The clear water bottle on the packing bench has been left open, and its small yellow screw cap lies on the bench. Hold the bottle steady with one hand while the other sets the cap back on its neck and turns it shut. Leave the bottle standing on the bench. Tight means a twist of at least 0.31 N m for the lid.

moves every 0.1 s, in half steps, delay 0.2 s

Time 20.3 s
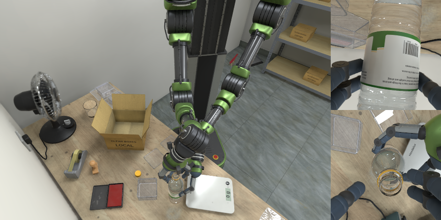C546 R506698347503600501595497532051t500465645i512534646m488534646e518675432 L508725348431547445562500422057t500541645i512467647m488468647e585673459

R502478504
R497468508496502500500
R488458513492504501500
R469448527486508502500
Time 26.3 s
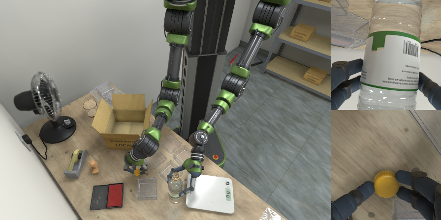C546 R462741375500600503599500512024t500478644i512520646m488520646e504691459 L508725348431547445562500422057t500541645i512467647m488468647e585673459

R539384476489454507500t500516494m500486495
R545382479485454504500t500517494
R550382482486454502500i500485495
R557384480486452502500m500485495
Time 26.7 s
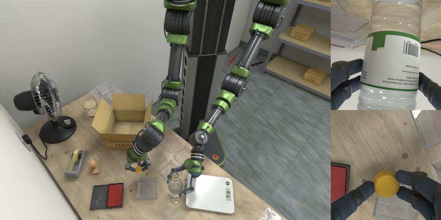C546 R467722370495600498592505540024t500478644i512520646m488520646e506691459 L508725348431547445562500422057t500541645i512467647m488468647e585673459

R563388477490452501500
R567392474494452501500t500518493i500484494
R572400468498452500500
R577408465502452500500
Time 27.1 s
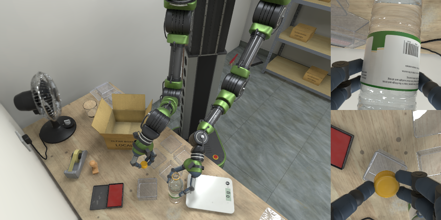C546 R474706366496599490580509559024t500478644i512520646m488520646e507691458 L508725348431547445562500422057t500541645i512467647m488468647e585673459

R581420461506452499500
R585432457508452499500
R586448455510454497500
R584464453512456497500
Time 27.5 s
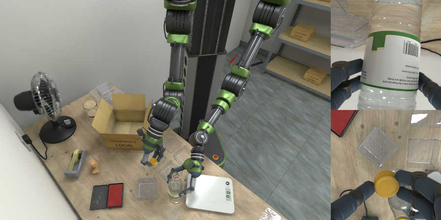C546 R488689359498600491559509580024t500479644i512520646m488520646e509686447 L508725348431547445562500422057t500541645i512467647m488468647e585673459

R577478457512460497500
R569490460512466499500
R558498466510474499500
R545502475508480499500
